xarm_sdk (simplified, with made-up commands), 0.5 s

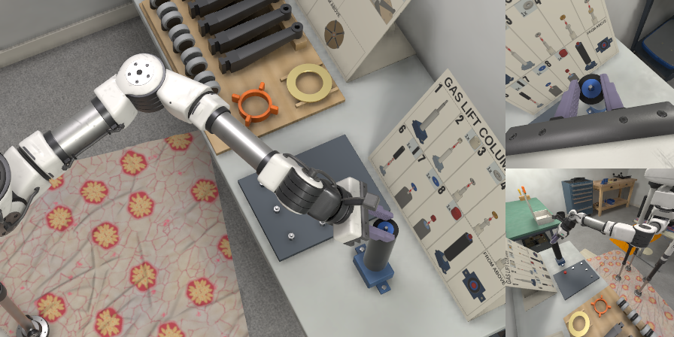R 830 -426 229, 61 -44 -66, -58 -81 0, 33. Base. Camera 285 -809 1682, 25 38 -89, 82 -57 -1
arm.set_servo_cartesian([829.8, -425.9, 228.6, -179.8, -48.4, -35.8])
arm.set_gripper_position(257)
base.move(0.0, 0.0, 0.0)

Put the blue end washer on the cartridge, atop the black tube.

arm.set_servo_cartesian([819.8, -417.9, 234.6, -179.7, -48.2, -36.0])
arm.set_gripper_position(326)
base.move(0.1, -0.1, 0.0)
